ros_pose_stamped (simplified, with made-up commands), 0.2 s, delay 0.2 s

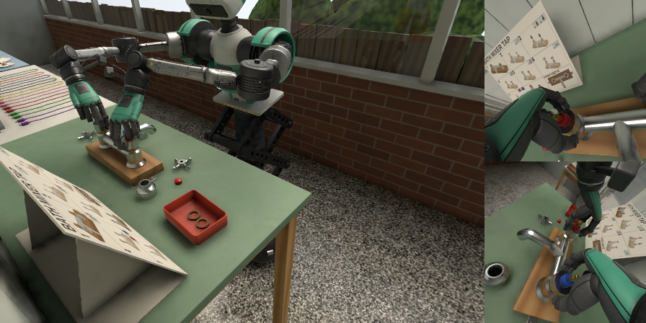R 616 -92 964, -1 -1 -100, 14 99 -1, 49, tips 15 15 125, 24 79 126, 7 79 126, -10 40 65, -22 40 58. L 617 89 963, -1 -2 -100, -93 -38 1, 50, tips 15 -14 125, 24 -79 126, 6 -79 126, -10 -41 66, -22 -40 58. Base. Camera 943 839 1380, -61 -56 -56, -66 75 -4
right_pose: {position: {x: 0.6164, y: -0.0918, z: 0.9639}, orientation: {x: -0.069, y: -0.998, z: 0.006, w: 0.004}}
right_gripper: {position: 0.0491}
right_thumb: {thumb_x: 0.0150, thumb_y: 0.0149, thumb_z: 0.1246}
right_index: {index_x: 0.0237, index_y: 0.0789, index_z: 0.1256}
right_middle: {middle_x: 0.0065, middle_y: 0.0792, middle_z: 0.1259}
right_ring: {ring_x: -0.0096, ring_y: 0.0402, ring_z: 0.0653}
right_little: {little_x: -0.0219, little_y: 0.0402, little_z: 0.0579}
left_pose: {position: {x: 0.6170, y: 0.0886, z: 0.9628}, orientation: {x: 0.829, y: -0.558, z: 0.002, w: 0.008}}
left_gripper: {position: 0.0502}
left_thumb: {thumb_x: 0.0155, thumb_y: -0.0140, thumb_z: 0.1249}
left_index: {index_x: 0.0241, index_y: -0.0791, index_z: 0.1258}
left_middle: {middle_x: 0.0062, middle_y: -0.0793, middle_z: 0.1256}
left_ring: {ring_x: -0.0100, ring_y: -0.0405, ring_z: 0.0656}
left_little: {little_x: -0.0220, little_y: -0.0398, little_z: 0.0583}
base: {forward: 0.0000, left: 0.0000, turn_left: 0.000}

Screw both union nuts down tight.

right_pose: {position: {x: 0.6159, y: -0.0911, z: 0.9641}, orientation: {x: 0.154, y: -0.988, z: 0.004, w: 0.002}}
right_thumb: {thumb_x: 0.0149, thumb_y: 0.0146, thumb_z: 0.1246}
right_index: {index_x: 0.0237, index_y: 0.0786, index_z: 0.1256}
right_middle: {middle_x: 0.0065, middle_y: 0.0788, middle_z: 0.1259}
right_ring: {ring_x: -0.0096, ring_y: 0.0402, ring_z: 0.0658}
right_little: {little_x: -0.0210, little_y: 0.0392, little_z: 0.0593}
left_pose: {position: {x: 0.6167, y: 0.0908, z: 0.9629}, orientation: {x: 0.933, y: -0.359, z: -0.001, w: -0.001}}
left_gripper: {position: 0.0501}
left_thumb: {thumb_x: 0.0153, thumb_y: -0.0138, thumb_z: 0.1249}
left_index: {index_x: 0.0241, index_y: -0.0796, index_z: 0.1258}
left_middle: {middle_x: 0.0062, middle_y: -0.0797, middle_z: 0.1256}
left_ring: {ring_x: -0.0100, ring_y: -0.0405, ring_z: 0.0660}
left_little: {little_x: -0.0209, little_y: -0.0388, little_z: 0.0598}
